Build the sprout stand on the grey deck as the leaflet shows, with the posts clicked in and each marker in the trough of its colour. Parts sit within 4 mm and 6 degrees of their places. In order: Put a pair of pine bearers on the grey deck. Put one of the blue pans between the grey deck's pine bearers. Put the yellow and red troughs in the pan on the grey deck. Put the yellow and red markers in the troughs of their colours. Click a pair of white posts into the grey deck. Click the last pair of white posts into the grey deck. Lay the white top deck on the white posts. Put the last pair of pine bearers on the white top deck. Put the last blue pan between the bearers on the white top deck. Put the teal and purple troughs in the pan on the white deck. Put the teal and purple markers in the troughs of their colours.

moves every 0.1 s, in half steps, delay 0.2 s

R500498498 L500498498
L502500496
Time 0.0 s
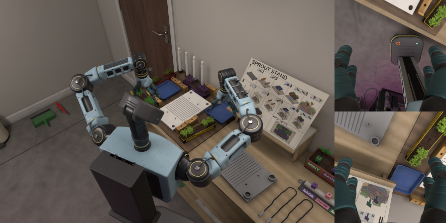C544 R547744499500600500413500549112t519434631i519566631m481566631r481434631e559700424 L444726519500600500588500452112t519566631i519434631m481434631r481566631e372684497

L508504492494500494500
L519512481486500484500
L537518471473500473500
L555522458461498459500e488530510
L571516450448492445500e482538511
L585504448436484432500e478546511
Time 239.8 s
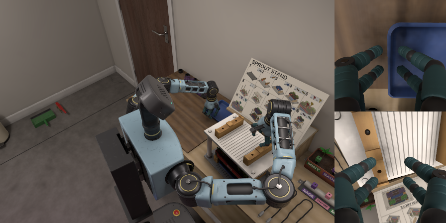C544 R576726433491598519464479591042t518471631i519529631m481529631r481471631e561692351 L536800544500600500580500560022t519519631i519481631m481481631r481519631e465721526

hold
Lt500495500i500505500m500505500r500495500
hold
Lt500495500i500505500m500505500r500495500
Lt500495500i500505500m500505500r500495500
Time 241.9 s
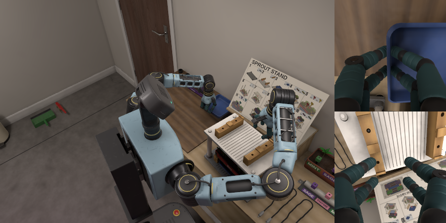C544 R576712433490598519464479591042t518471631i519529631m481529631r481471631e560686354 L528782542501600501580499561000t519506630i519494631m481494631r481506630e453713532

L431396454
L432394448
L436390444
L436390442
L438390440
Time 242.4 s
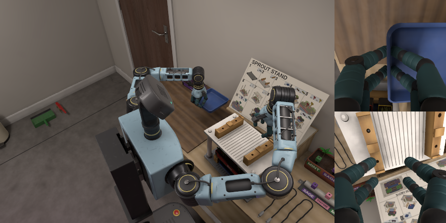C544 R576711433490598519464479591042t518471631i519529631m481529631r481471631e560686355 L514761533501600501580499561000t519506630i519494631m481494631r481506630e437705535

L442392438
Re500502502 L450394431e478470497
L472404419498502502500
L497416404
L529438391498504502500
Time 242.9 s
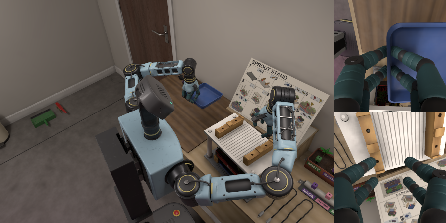C544 R576711433491598519464479591042t518471631i519529631m481529631r481471631e560686355 L503739520501600501580499561000t519506630i519494631m481494631r481506630e429700534

L553456386498504502500
L569472386498504500500
L575478386498504500500e628482482
L577484388498504500500e625478472
L577486388498506500500
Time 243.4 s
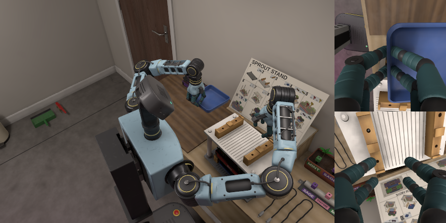C544 R576711433491598519464479591042t518471631i519529631m481529631r481471631e560686355 L512730500500600501581500559000t519506630i519494631m481494631r481506630e444697534

L577490388
L579492388500504498500
R498500498 L581494388500504498500
L581496388
L579498392498504498500e596486419
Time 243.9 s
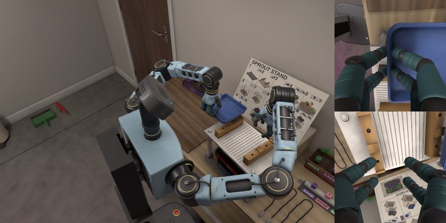C544 R576711433491598519464479591042t518471631i519529631m481529631r481471631e560686355 L530727475499600501583500556000t519506630i519494631m481494631r481506630e475692523

L573500398498504496500e582486420
L562500414498504496500t500475484m500538467e564488428
L546500435
L527500459
L511500482500502498500
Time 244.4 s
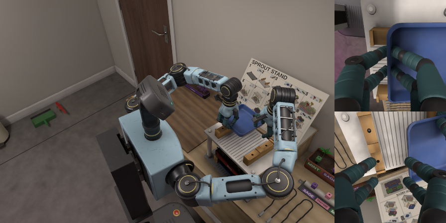C544 R576712433491598519464479591042t518471631i519529631m481529631r481471631e560686355 L545727455499600500584500554000t519506630i519494631m481494630r481506630e492689508

hold
L498498500
hold
hold
hold
hold
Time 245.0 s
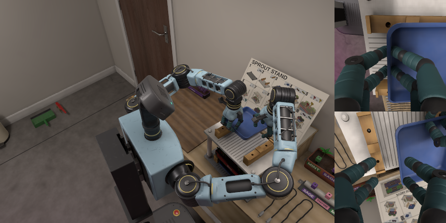C544 R576711433491598519464479591042t518471631i519529631m481529631r481471631e560686355 L547727452500600500585500553000t519506630i519494631m481494630r481506630e494689505

R496498502
hold
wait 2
L489500478502500496500
L481504457504500492500
L472514439506500488500
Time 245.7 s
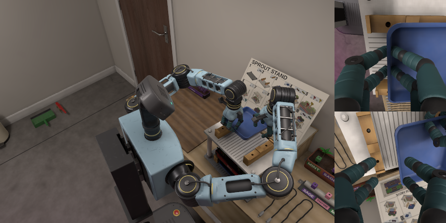C544 R576711433490598519464479591042t518471631i519529631m481529631r481471631e560686355 L547727452500600500585500553000t519506630i519494631m481494630r481506630e494689505

L472528439506502490500
L479544455504502492500
L487554474
L494560492
L496558498
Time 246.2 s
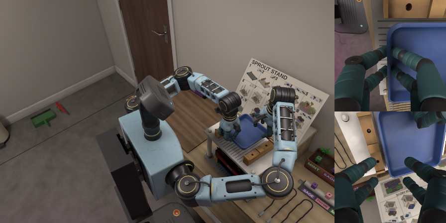C544 R576711433491598519464479591042t518471631i519529631m481529631r481471631e560686355 L543733442506600504585493552000t519506630i519494631m481494630r481506630e496690502

L496548500e500518504
L496536500
L496528500
L498522500
L498514502
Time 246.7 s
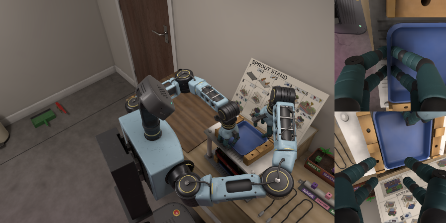C544 R576711433491598519464479591042t518471631i519529631m481529631r481471631e560686355 L542744441506600504585493552000t519506630i519494631m481494630r481506630e497695503

hold
hold
hold
Lt500481489i500532477m500531477r500469477
Lt500493497i500512494m500512494r500488494
Lt500501500i500499500m500499500r500501500
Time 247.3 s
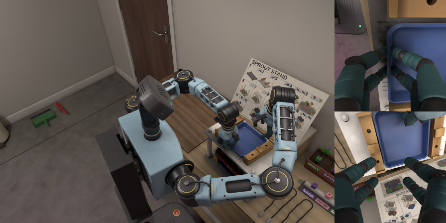C544 R576711433491598519464479591042t518471631i519529631m481529631r481471631e560686355 L542745441507600504585492552000t519506630i519493631m481494630r481507631e496696503

Lt500503500i500497500m500497500r500503500
L498506500t500505500i500495500m500495500r500505500
Lt500510501i500490500m500490500r500510500
hold
L496498500i500494500m500494500
Li500498500
hold
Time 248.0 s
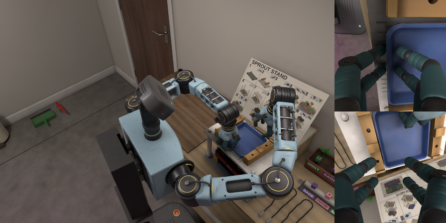C544 R576711433490598519464479591042t518471631i519529631m481529631r481471631e560686355 L542746441507600504585492552018t519517631i519483631m481483631r481517631e497696503

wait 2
R498500500500502500500t500494500i500506500m500505500r500494500 L496496500
R504502496498514500500t500485500i500514500m500514500r500485500 L496478500
R512504490496530498500 L496458500
R524506483494552498500e498494488 L498434500500504500500
R531510477494568498500e495490482 L496420500502512498500t500506500i500494500m500494500r500506500
